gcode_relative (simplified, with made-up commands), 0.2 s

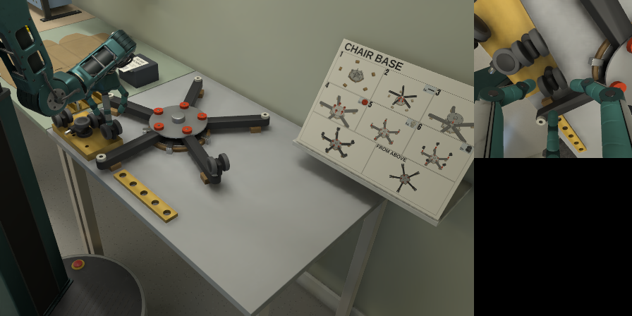R 90 303 900, 0 0 -100, 100 1 0, 63, tips 0 -40 153, 34 20 152, -35 20 152. Base. Camera 758 -701 1640, -20 76 -61, 96 28 4

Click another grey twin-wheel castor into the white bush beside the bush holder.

G91 G1 X-0.7 Y-0.1 Z-10.9 A0.0 B-0.3 C0.1 S62.9
